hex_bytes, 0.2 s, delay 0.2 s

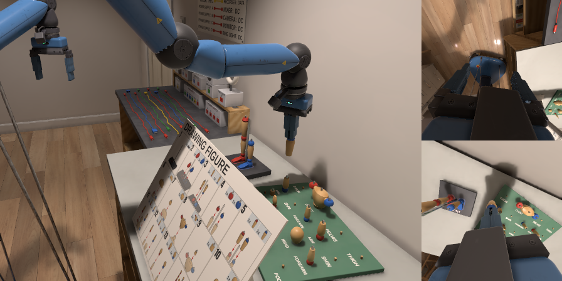R 245 363 878, 10 99 14, 82 -1 -57, 4. L -505 264 1070, 0 100 0, 100 0 -1, 94. Base. Camera 1325, 1 41 91, 100 -3 0

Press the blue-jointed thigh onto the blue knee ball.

87C6617B283F804655FFE800800800800800800000800800800
